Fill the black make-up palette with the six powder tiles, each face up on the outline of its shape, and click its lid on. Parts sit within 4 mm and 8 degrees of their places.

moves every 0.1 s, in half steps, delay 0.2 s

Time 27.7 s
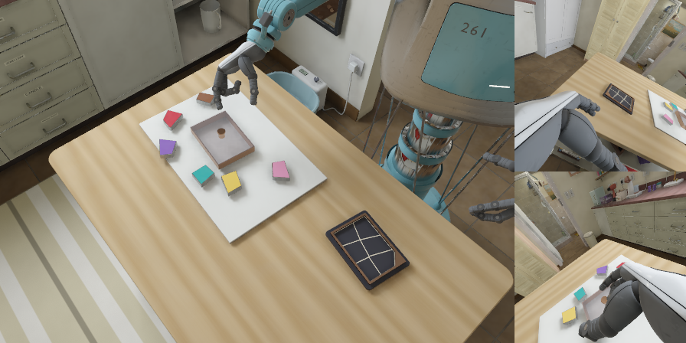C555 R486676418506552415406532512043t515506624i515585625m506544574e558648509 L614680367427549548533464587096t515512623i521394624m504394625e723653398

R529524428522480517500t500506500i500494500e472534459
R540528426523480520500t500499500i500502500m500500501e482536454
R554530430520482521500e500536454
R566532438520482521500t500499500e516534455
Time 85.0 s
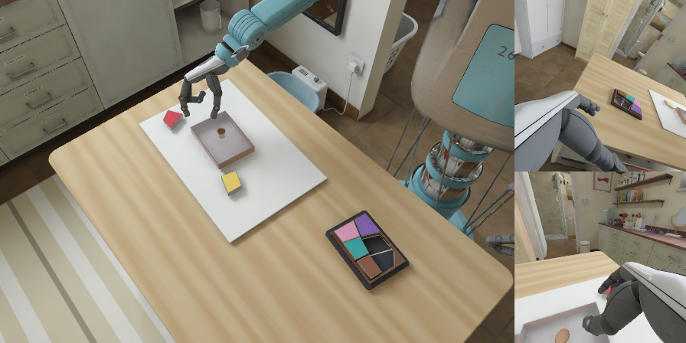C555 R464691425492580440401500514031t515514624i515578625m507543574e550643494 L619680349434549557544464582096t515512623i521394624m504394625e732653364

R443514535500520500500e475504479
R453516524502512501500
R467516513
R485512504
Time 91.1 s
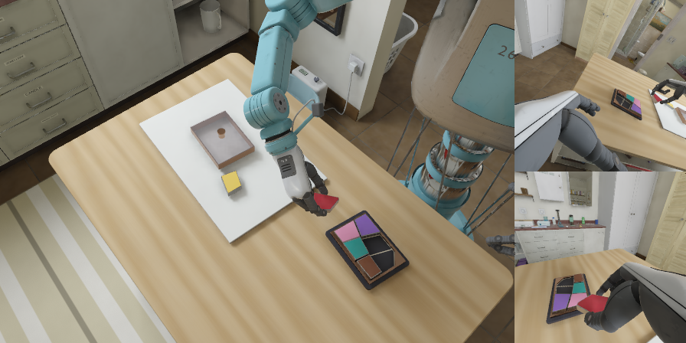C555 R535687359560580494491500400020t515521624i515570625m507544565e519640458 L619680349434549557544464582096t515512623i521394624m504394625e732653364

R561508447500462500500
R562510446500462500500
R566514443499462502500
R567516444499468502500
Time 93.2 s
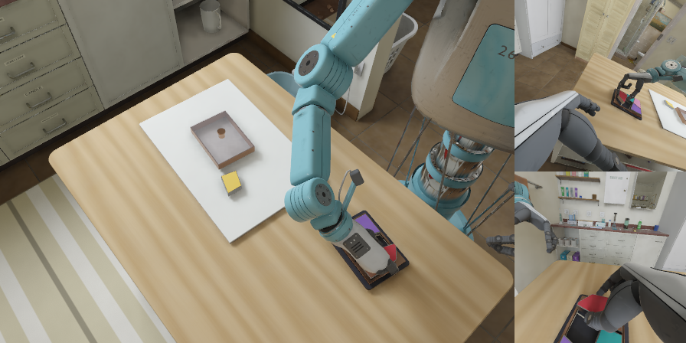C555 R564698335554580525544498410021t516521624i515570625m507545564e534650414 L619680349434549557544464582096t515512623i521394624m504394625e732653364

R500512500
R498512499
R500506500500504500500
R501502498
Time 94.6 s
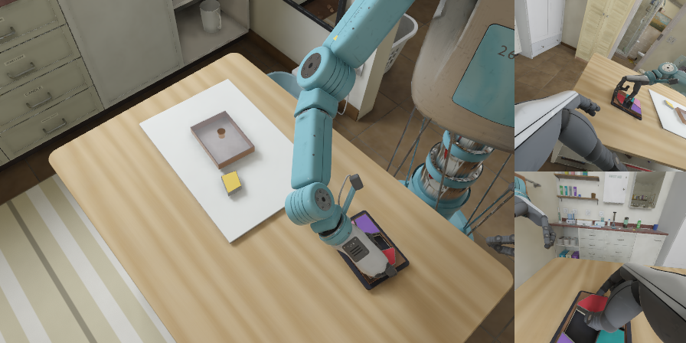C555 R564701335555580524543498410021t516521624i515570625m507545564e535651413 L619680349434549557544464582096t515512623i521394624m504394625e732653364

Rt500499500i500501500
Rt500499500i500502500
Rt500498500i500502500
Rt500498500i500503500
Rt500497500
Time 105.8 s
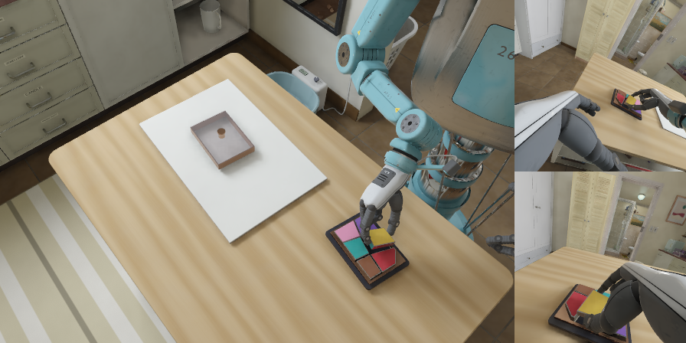C555 R562695346508585448411482458027t515517624i515575625m507544564e561670452 L619680349434549557544464582096t515512623i521394624m504394625e732653364

R500502500
R498506499
R498510499
R498510499
R500512500
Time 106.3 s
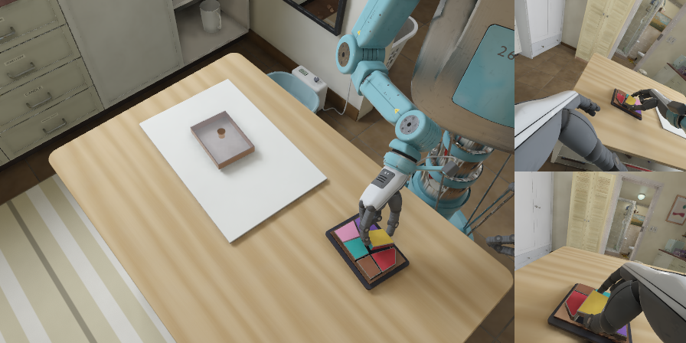C555 R562696346508585448411482458027t515517624i515575625m507544564e561670452 L619680349434549557544464582096t515512623i521394624m504394625e732653364

R500512500501500498500
R500512500
R500508500
R500504500
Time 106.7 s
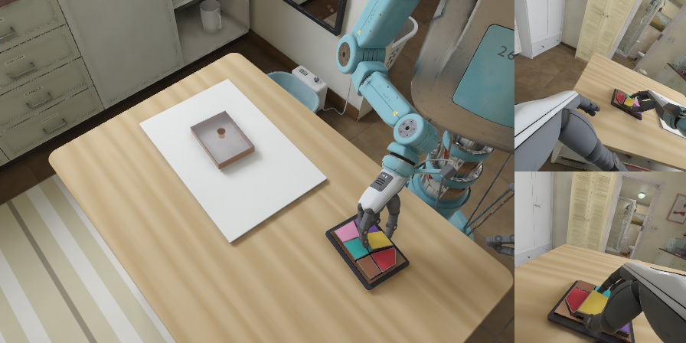C555 R562699346508585448411483458027t515517624i515575625m507544564e561670452 L619680349434549557544464582096t515512623i521394624m504394625e732653364

R500502500
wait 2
Rt500505500i500495500
Rt500501500i500499500
Rt500499500i500501500
Rt500499500i500501500
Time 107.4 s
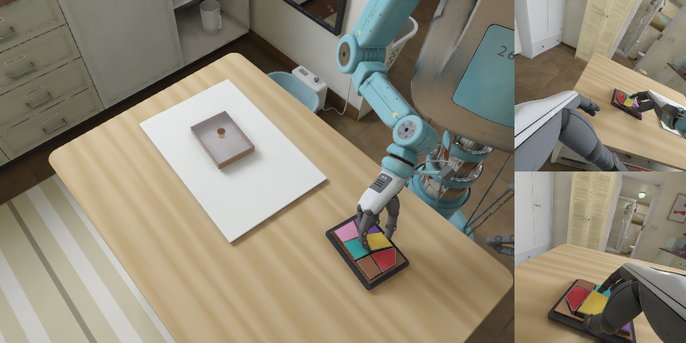C555 R562700346508585448411483458028t515517625i515576626m507544564e562670452 L619680349434549557544464582096t515512623i521394624m504394625e732653364

Rt500498500i500502500
Rt500497500i500503500
Rt500496500i500504500
Rt500497500
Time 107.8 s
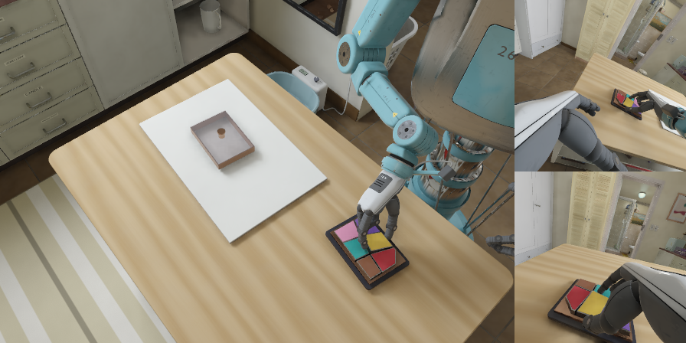C555 R562700346508585448411483458031t515515625i515578626m507544564e562670452 L619680349434549557544464582096t515512623i521394624m504394625e732653364

Rt500499500m500500501
Rm500499505
R500496500m500500506
R500484500m500500506e490498497
R493474505m499500505
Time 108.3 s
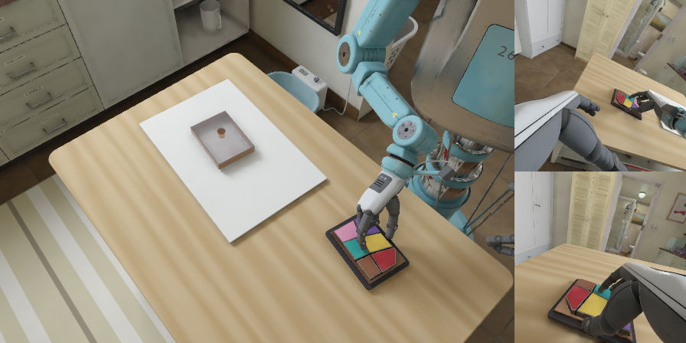C555 R562700346508585448411483458035t515512625i515581626m507544566e562670452 L619680349434549557544464582096t515512623i521394624m504394625e732653364

R478472518
R460476536498504499500t500503500i500497500m500500503
R443478553499508497500t500505500i500495500
R431482564500512496500e459470562
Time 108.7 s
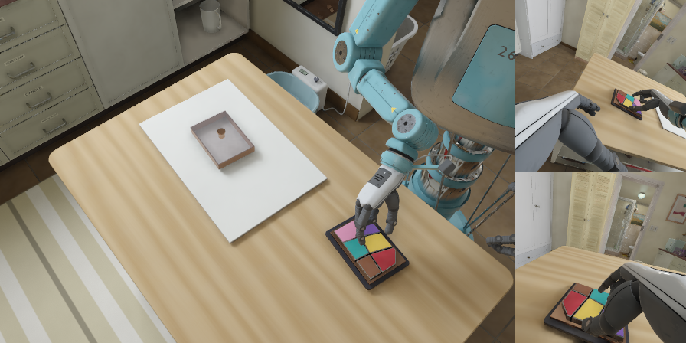C555 R560696348508585448411483458034t515512624i515581626m506543573e559669454 L619680349434549557544464582096t515512623i521394624m504394625e732653364

R423484567498516495500t500504500i500494500e455462565
R418486567498518495500t500504500
R418488564499518493500t500504500
R416490564499516493500i500496499m500500499
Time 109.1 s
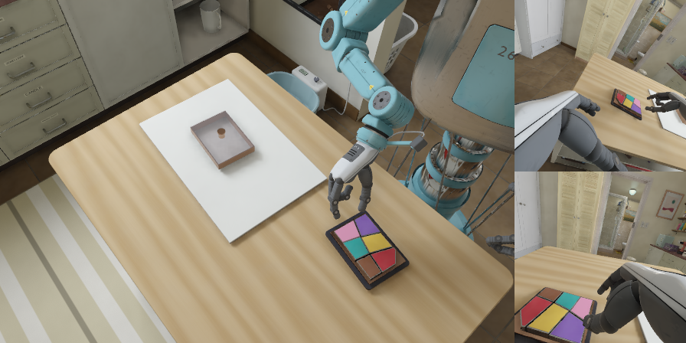C555 R545691360506584447407485465027t515517625i515575626m506543575e551663466 L619680349434549557544464582096t515512623i521394624m504394625e732653364

R416490564498516495500t501506499i501493499m500500497e463444558
R417492566498518495500t500501500i500501500m499500500e468440556
R422494569498518495500i500502500m500500501e479438557
R426494575497518496500
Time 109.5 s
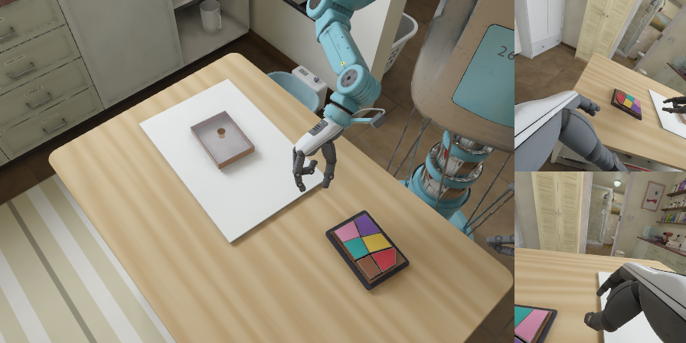C555 R525689376504583445403490479018t515523624i516569625m507543573e541649482 L619680349434549557544464582096t515512623i521394624m504394625e732653364

R428494579497518496500
R428496579498518495500
R427496578498518495500e509450545
R424496574497518496500e510454538
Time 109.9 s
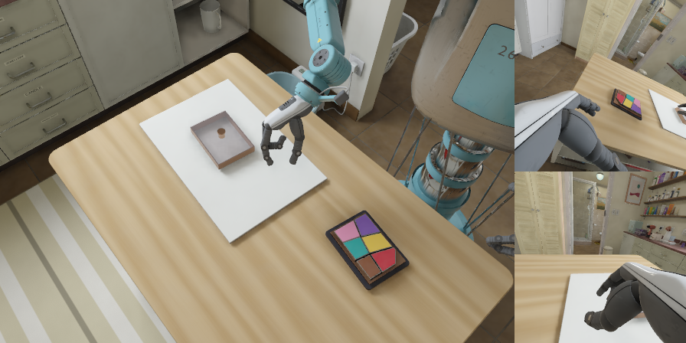C555 R511687389500582443401493490021t515522625i515572625m507543574e541639492 L619680349434549557544464582096t515512623i521394624m504394625e732653364

R423498572495518496500e510462529
R424500570495518496500e513472524
R429502563497516496500e517490515
R437504552499512497500e514498509
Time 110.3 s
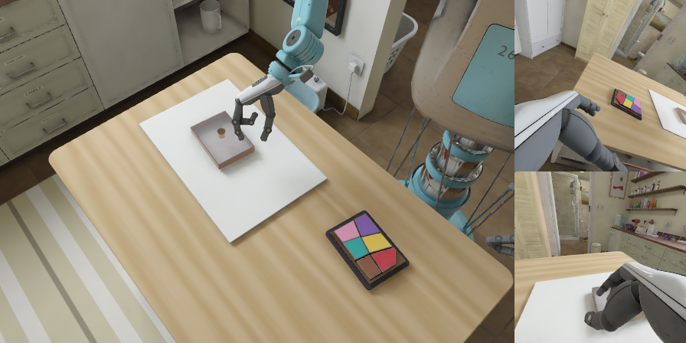C555 R493687407496580441400498504021t515522625i515572625m507543574e543627501 L619680349434549557544464582096t515512623i521394624m504394625e732653364

R449506540e509504504
R465508527500502500500e507510499
R480506515e505508498
R491504505e499504497
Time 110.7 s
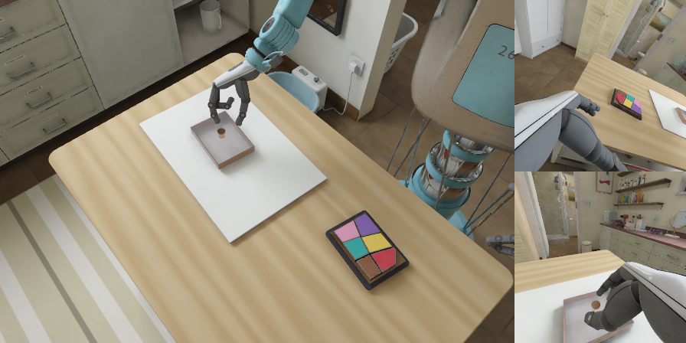C555 R482687417494580440401500511021t515522625i515572625m507543574e545627502 L619680349434549557544464582096t515512623i521394624m504394625e732653364

R497504501e499504497
R498504499e499504497
hold
hold
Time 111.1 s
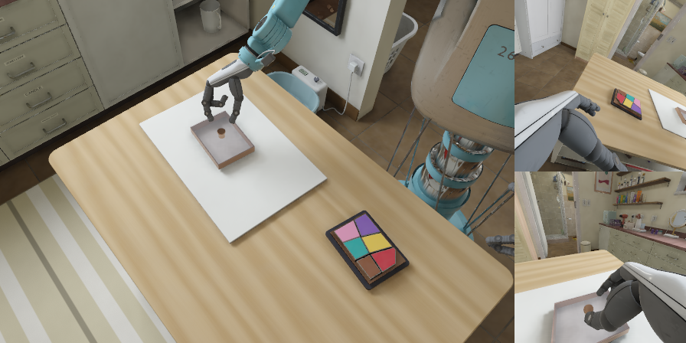C555 R479688419493580440401500511021t515522625i515572625m507543574e545628502 L619681349434549557544463582096t515512623i521394624m504394625e732654364

R501502498
R500512491
R497524483
R497528483
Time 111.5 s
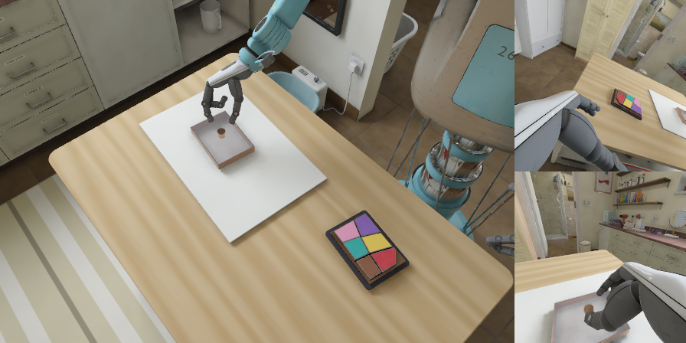C555 R479689418493580440401500511021t515522625i515572625m507543574e545629502 L619680349434549557544464582096t515512623i521394624m504394625e732653364

R499526488
R500522496
R501516498
R500508500
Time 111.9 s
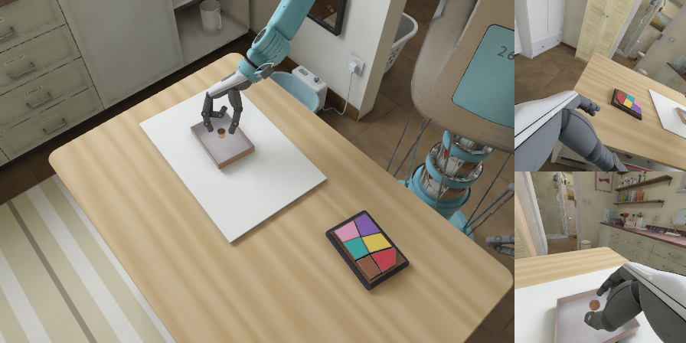C555 R478695415493580440401500511021t515522625i515572625m507543574e545633499 L619680349434549557544464582096t515512623i521394624m504394625e732653364

hold
hold
Rt500506500i500497501
hold
Ri500496500
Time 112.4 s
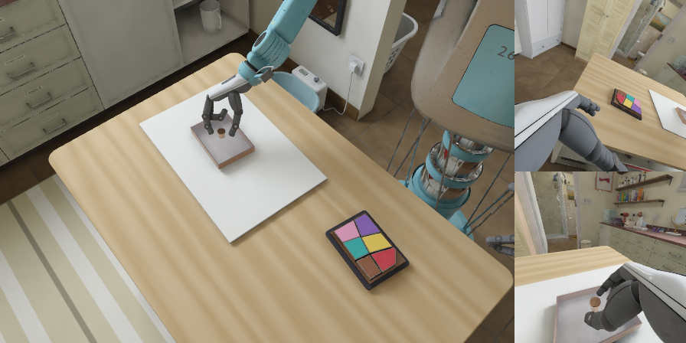C555 R478696415493580440401500511020t515522625i515572625m507543574e545635498 L619680349434549557544464582096t515512623i521394624m504394625e732653364

Rt500505500i500493500
Rt500504500
Rt500504500i500494500
Rt499504500i500493500
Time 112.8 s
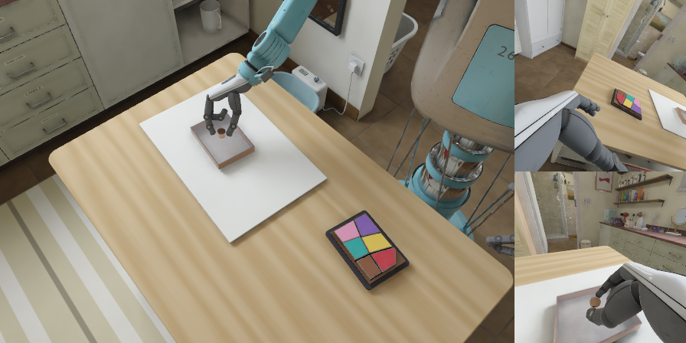C555 R478696415493580440401500511011t515529625i516566626m507543574e545635498 L619680349434549557544464582096t515512623i521394624m504394625e732653364

Rt500505500i501493500
Rt500503499i500495499
Rt501509497i501492496m500500497
Rt501514495i502487494
